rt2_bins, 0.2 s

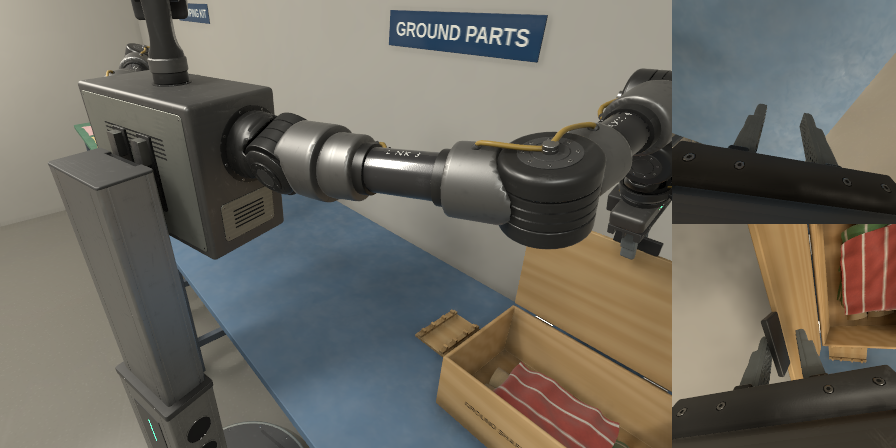R 415 -743 416, 40 -11 -91, -88 22 -42, 29. L 410 380 239, 0 0 -100, -100 0 0, 42. Base. Camera -370 -711 803, 68 54 -49, 62 -79 -1

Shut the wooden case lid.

0 112 131 125 127 122 128 187 128 128 128 128 128 128 158 128 128 128
